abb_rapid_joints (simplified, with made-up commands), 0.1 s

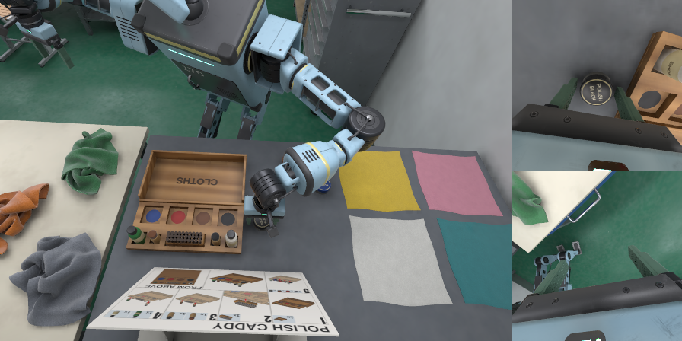R joints -56 83 110 124 104 -110 30, 323 -468 204, 0 0 -100, 0 -100 0, 110. L joints 104 73 -81 109 83 -85 61, 459 409 21, 1 0 -100, 42 -91 0, 69. Torso joints 360. Base. Camera 752 496 770, -50 -21 -84, -45 89 4
T_ROB_R: MoveAbsJ [-56.1,83.1,110.4,124.4,103.7,-109.8,29.9], v10, fine, tool0;
T_ROB_R: g_MoveTo 110.0;
T_ROB_L: MoveAbsJ [104.0,73.4,-81.4,109.1,82.9,-84.7,60.7], v10, fine, tool0;
T_ROB_L: g_MoveTo 68.6;
Set_torso [360.5];
Set_base [0.0,0.0,0.0];

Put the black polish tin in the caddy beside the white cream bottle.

T_ROB_L: MoveAbsJ [104.0,73.4,-81.3,109.1,83.0,-84.8,60.7], v10, fine, tool0;
T_ROB_L: g_MoveTo 62.7;
